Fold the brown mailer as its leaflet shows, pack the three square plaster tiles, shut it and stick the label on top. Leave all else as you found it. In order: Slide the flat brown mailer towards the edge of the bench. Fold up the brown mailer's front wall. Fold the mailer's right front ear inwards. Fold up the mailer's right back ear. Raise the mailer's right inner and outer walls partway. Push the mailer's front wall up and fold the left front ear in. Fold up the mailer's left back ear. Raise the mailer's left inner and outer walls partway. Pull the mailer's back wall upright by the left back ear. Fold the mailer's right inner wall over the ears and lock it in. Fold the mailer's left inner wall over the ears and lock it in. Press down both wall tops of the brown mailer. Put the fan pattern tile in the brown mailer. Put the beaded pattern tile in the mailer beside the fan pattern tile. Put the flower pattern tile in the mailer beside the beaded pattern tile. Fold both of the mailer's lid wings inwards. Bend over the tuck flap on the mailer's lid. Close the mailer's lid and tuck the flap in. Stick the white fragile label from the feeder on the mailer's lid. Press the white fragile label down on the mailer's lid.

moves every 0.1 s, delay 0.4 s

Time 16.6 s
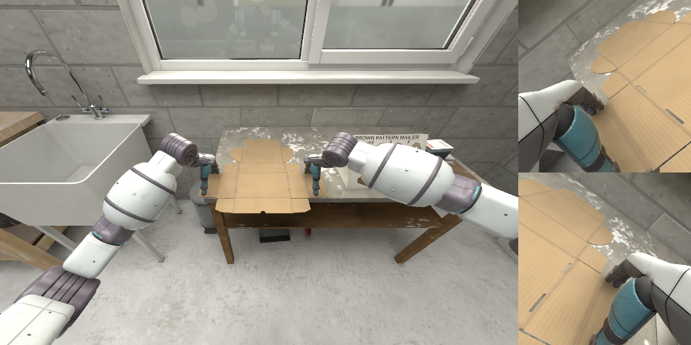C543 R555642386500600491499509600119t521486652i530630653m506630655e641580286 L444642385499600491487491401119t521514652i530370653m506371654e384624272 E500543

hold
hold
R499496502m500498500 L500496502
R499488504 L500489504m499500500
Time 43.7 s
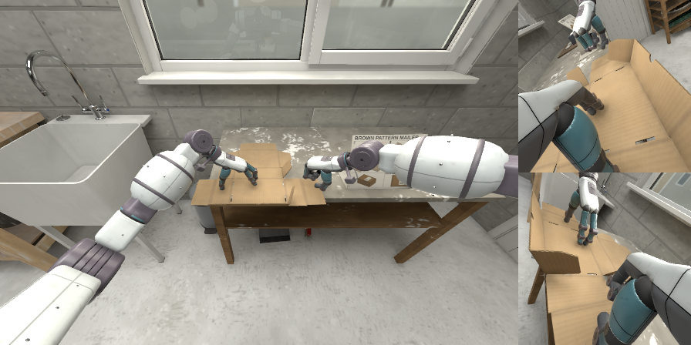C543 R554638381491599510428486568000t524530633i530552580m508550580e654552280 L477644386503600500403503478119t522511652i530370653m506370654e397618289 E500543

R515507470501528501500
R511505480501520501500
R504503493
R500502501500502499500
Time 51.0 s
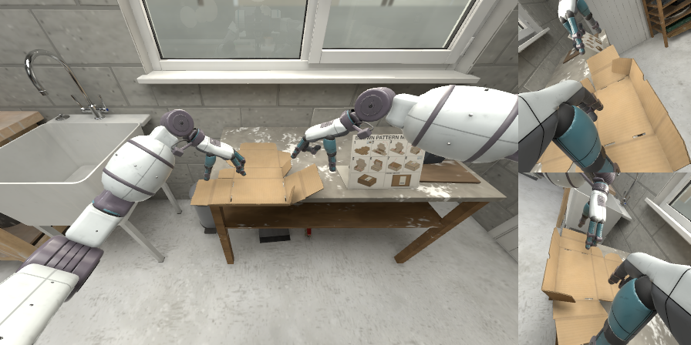C543 R547604378499600500413500549086t521486652i522630653m508554593e649546286 L466624380502600501403502478100t521514652i525371653m505416641e387612288 E500543

Lm500501493
hold
hold
hold
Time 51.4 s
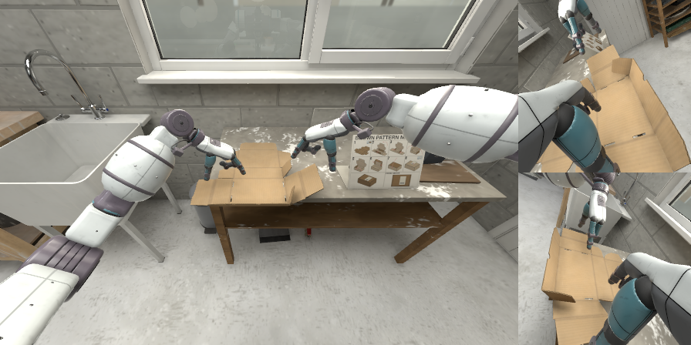C543 R548604378499600500413500549086t521486652i522630653m508554593e649546286 L466624380502600501403502478086t521514652i522370652m508445598e387612288 E500543

R479500505500492500500t500507502i500498501e486498518 L494501491500501499500t500494501i499509502
R458500510500484500500t500510502i500495502e471502535 L488501482500503498500t500490501i499513502
R444500512500480499500e461504544 L483503477500504498500t500488501i500514502
R444500512500480499500t500504500i500495501e459505542 L482503478500504497500t500489500i500512500
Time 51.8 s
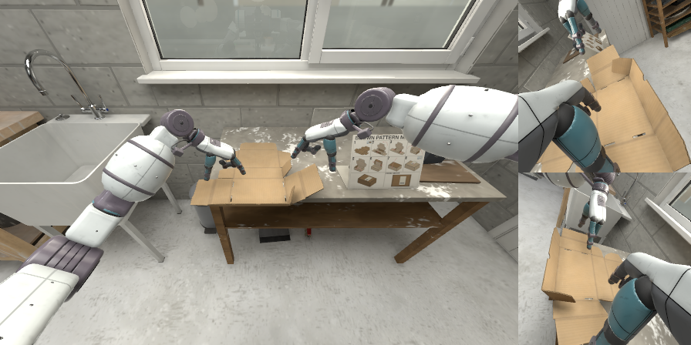C543 R548604378499600500413500549086t521486652i522630653m508554593e649546286 L466624380502600501403502478085t521514652i522370652m508446593e387612288 E500543

R446500511500480500500t500499500i500496501e457505540 L485503477500504497500t500489500i500511500
R450501511500481500500t500505501i500493502m500500499 L486502476500504498500t500489500i500511498
R456512510500483500500t500501500i500499500m501500500 L488502476500503498500t500490499i501510492
R464525508500487500500t500505501i500496501m500500499 L489504476500502498500t500490494i502510487
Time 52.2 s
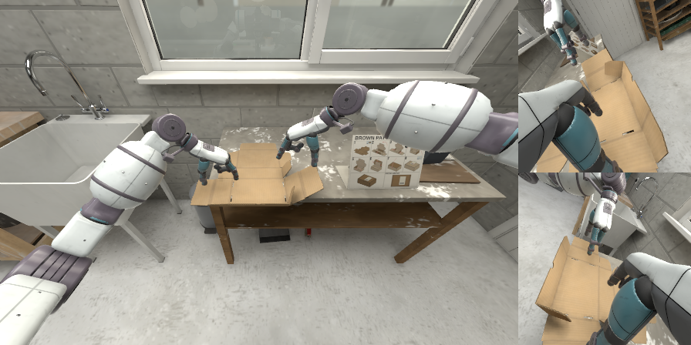C543 R528604382500600500403500526073t521495654i522624654m508554593e636547301 L461625372505600501402505482064t522501653i521386655m508446593e381614280 E500543

R478537505500492500500t500511501i500489501m500500496e477519513 L492506477500501497500t502489487i503509484
R491542502t501521502i501482502e489518504 L494506477500501497500t502489482i502509488
R500544500t501519501i501484501m500500496e496520499 L498506477499500497500i502509494
R502545499t500511500i500494499m500500496e498522497 L500507477500498497500t501494492i501503498
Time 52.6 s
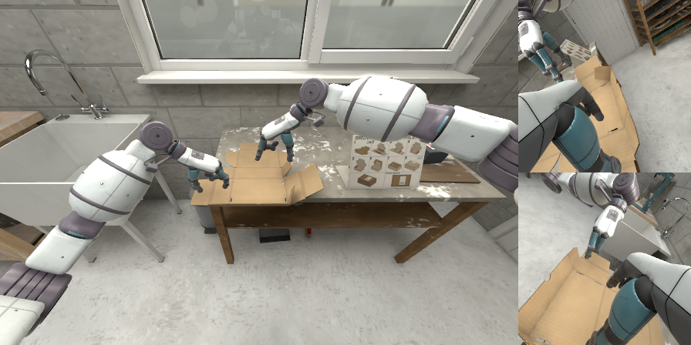C543 R510609386500600499400500502068t522498654i522617656m509554593e618552314 L456626362508600502401508487043t522487652i522402647m508446593e375615271 E500543

R501545499t499480498i498525496m500500504e497522498 L502509478500497497500t500496498i500503500
R500543500i498526496e496520498 L501509479500497497500
R500535500i499523496m500499504e496516498 L502509479500497497500i500502500
R500526500i500511497m500500502e497513498 L503508480500497497500t500498500
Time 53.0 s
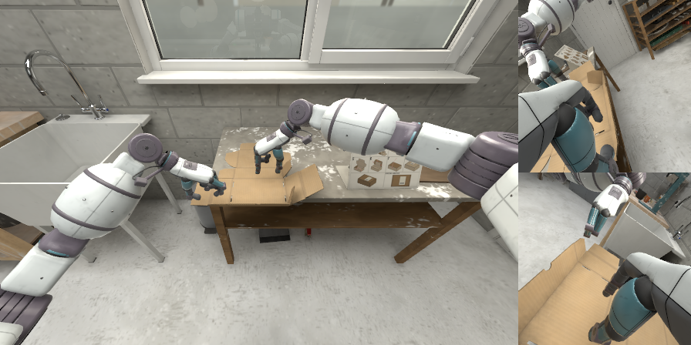C543 R507627387500600499400500499035t522518656i523593659m508555587e614561315 L454629352512599502402513486026t524476634i525412635m508446593e370618261 E500543

R500519500t500498499e497510499 L502505487t500499499
R500517499e498508499 Lt501495499i501505499m500500498
R500513500i500508498 L500500500500500499500t500498500i500500501m500499500
Rt500503501i500506499 Lt500497499i500503499m500500499
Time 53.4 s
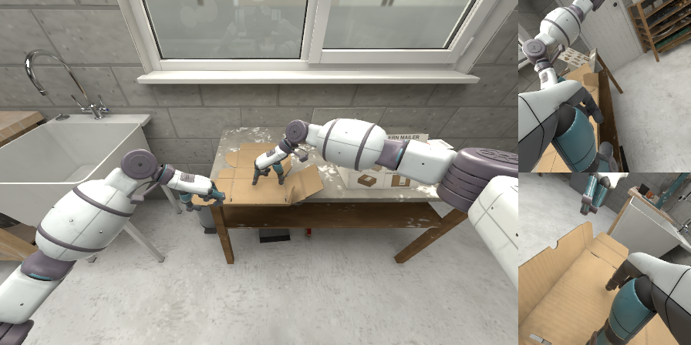C543 R507642387500600500400500499068t521496654i522614657m508554592e613568315 L456632344516599503403517482022t524473634i525414635m508446593e367620250 E500543

Rt501514502i501495501m500500497 Lt500500501i500497500m500500501
Rt501524502i501485502m500499496 Li500498500
Rt501525502i501482502 Lt500501501
Rm500500496
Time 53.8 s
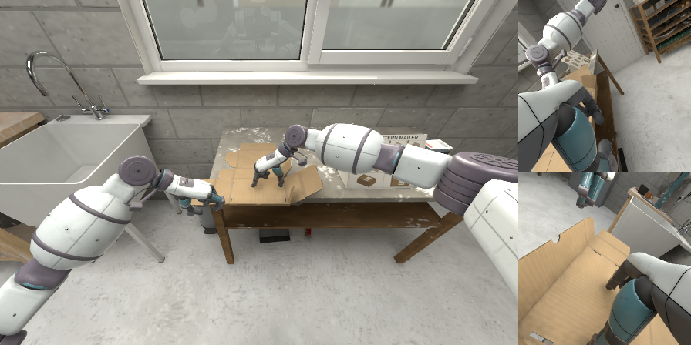C543 R507644388499600500400499499070t521495653i521615657m508554593e612570315 L456633343517598504403518481018t524469633i525416635m508446592e366621250 E500543

Rt501519501i501485501m500500496
Rt501513500i501488501m500500496
Rt501510501i501491501m500500496
Rt500506500i500493500m500500496
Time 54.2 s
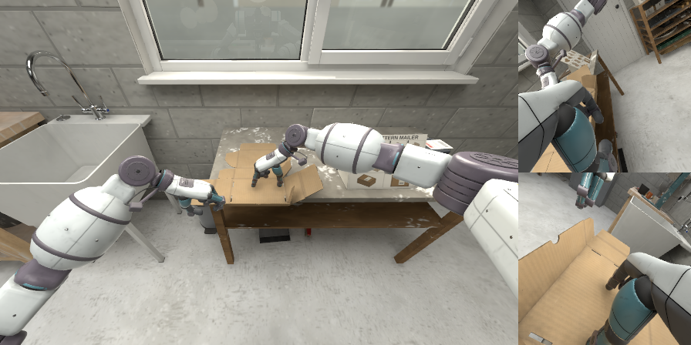C543 R507643388500600500400500499059t521504655i522613657m508553589e612569316 L456633343517598504403518481019t524470634i525414635m508446593e366621250 E500543

Rt500501500i500497500m500500496
Rt500498500i500499500m500500497
Rt500496500i500501500m500501498
Rt500495499i500502499m500502499
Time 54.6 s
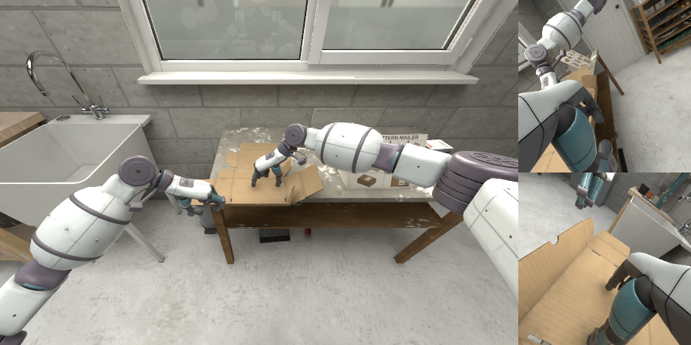C543 R507643388500600500400500499057t521506655i522613657m509554583e612569316 L456633343517598504403518481019t524470634i525414635m508446593e366621250 E500543

Rt500493499i500504499m500501501
Rm500500504
Rt500492499i500505499m500499505
Rm500499505
Rt500493499i500504499m500500504 L501501503
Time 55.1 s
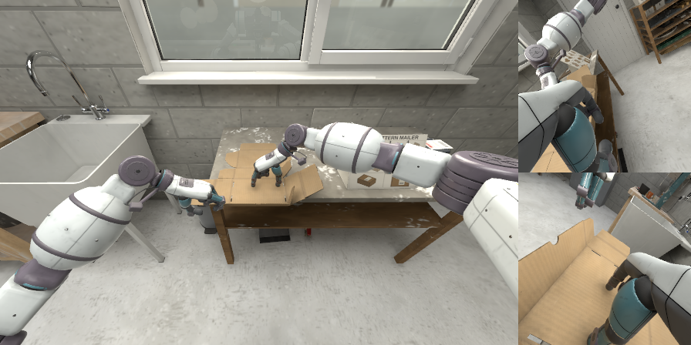C543 R507643388500600500400500499058t521506655i521613656m509555580e612569316 L456633343517598504403518481019t524470634i525414635m508446593e366621250 E500543

R502514499m500500504 L501502504
Rt500497500m500500503 L501502503
Rm500500503
hold
